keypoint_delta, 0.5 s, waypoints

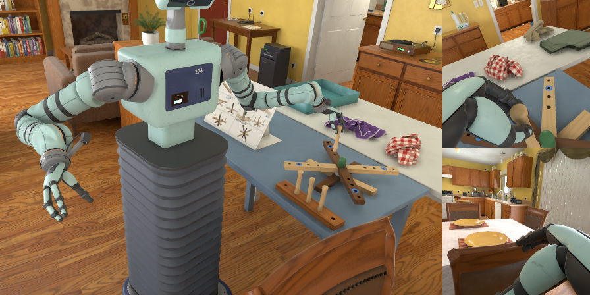R -292 494 631, 66 66 -36, -24 -28 -93, 81, tips 13 -10 103, 18 89 104, 3 90 105. L 508 589 1313, 28 87 -40, -83 1 -56, 9, tips 13 -28 104, 20 -49 105, 5 -50 105. Base. Camera 1606, 2 47 88, 100 -5 0

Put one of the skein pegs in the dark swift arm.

R500500500 L525526639531503524510502522t501488496i499507498m500505498 B500500500
